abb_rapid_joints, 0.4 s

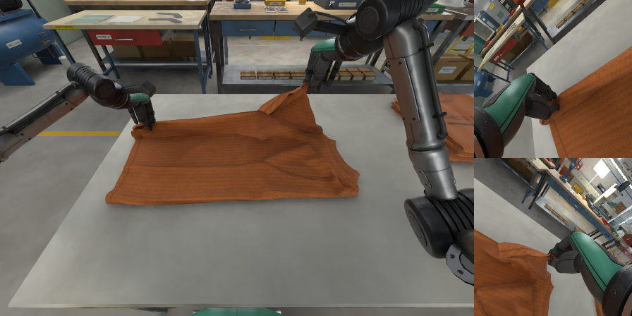R joints 63 26 -22 107 26 -100 28, 612 -182 203, 17 1 -99, 99 -1 16, 0, tips 14 45 124, 22 55 127, 4 45 124, -13 47 122, -27 49 109. L joints 70 51 -52 90 51 -67 32, 655 280 57, 3 -1 -100, -100 0 -3, 0, tips 15 -37 124, 21 -52 126, 4 -50 126, -13 -47 122, -27 -49 110. Torso joints 178. Base. Head 0 36. Camera 178 0 420, 67 0 -74, 0 -100 0
T_ROB_R: MoveAbsJ [62.8,25.7,-22.1,107.2,26.1,-99.9,28.3], vmax, fine, tool0;
T_ROB_R: g_MoveTo 0.0;
T_ROB_R: Set_thumb [14.1,45.5,123.8];
T_ROB_R: Set_index [22.1,55.5,127.1];
T_ROB_R: Set_middle [4.0,44.6,124.2];
T_ROB_R: Set_ring [-12.6,47.0,121.9];
T_ROB_R: Set_little [-27.1,49.3,109.3];
T_ROB_L: MoveAbsJ [70.0,51.3,-52.3,89.6,50.9,-67.0,32.3], vmax, fine, tool0;
T_ROB_L: g_MoveTo 0.0;
T_ROB_L: Set_thumb [14.9,-36.7,124.5];
T_ROB_L: Set_index [20.8,-52.1,125.9];
T_ROB_L: Set_middle [4.0,-49.8,126.5];
T_ROB_L: Set_ring [-12.8,-47.0,121.9];
T_ROB_L: Set_little [-27.5,-48.9,109.6];
Set_torso [177.9];
Set_base [0.0,0.0,0.0];
Set_head [0.0,35.5];

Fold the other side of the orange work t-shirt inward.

T_ROB_R: MoveAbsJ [52.6,30.1,-20.2,119.3,24.5,-97.6,31.6], vmax, fine, tool0;
T_ROB_R: g_MoveTo 0.1;
T_ROB_R: Set_thumb [21.5,87.3,95.9];
T_ROB_R: Set_index [18.4,24.9,111.7];
T_ROB_R: Set_middle [5.9,33.8,117.5];
T_ROB_R: Set_ring [-12.6,47.3,121.9];
T_ROB_L: MoveAbsJ [67.9,53.5,-52.0,93.2,49.4,-65.3,34.5], vmax, fine, tool0;
T_ROB_L: Set_thumb [21.7,-81.8,97.2];
T_ROB_L: Set_index [18.8,-26.6,112.7];
T_ROB_L: Set_middle [5.4,-33.8,117.2];
T_ROB_L: Set_ring [-12.7,-47.2,121.8];
Set_base [-0.1,0.0,0.0];
Set_head [-0.1,35.5];
